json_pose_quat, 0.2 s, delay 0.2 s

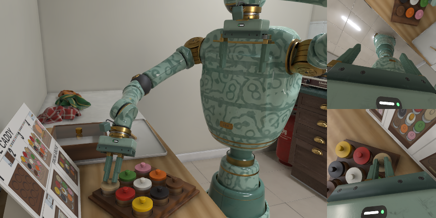R 651 -75 888, 50 33 -80, 56 -83 1, 16. L 357 152 1222, -1 -1 -100, 0 -100 1, 110. Base. Camera 1019 510 1296, -68 -68 -27, -71 70 2
{"right": {"position": [0.651, -0.075, 0.888], "rotation": [0.090, -0.906, -0.279, -0.306], "gripper": 0.016}, "left": {"position": [0.357, 0.152, 1.222], "rotation": [0.005, 1.000, 0.001, -0.003], "gripper": 0.110}, "base": [0.000, 0.000, 0.000]}

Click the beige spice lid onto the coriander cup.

{"right": {"position": [0.651, -0.076, 0.894], "rotation": [0.089, -0.907, -0.279, -0.303], "gripper": 0.028}}
